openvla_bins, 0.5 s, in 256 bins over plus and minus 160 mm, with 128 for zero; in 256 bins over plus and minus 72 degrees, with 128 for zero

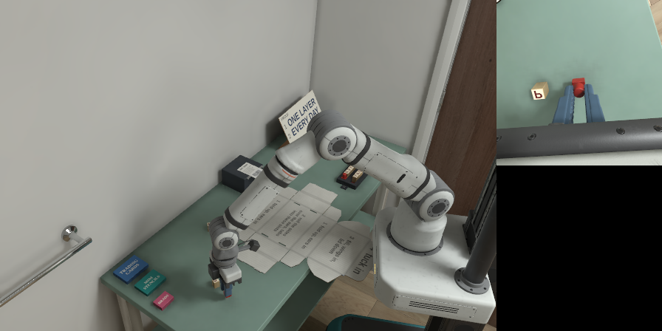R -63 354 1334, 0 81 59, 47 52 -71, 13. Base. Camera 1123, 1 -81 -59

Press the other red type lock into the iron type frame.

189 67 172 128 122 123 1 128 128 128
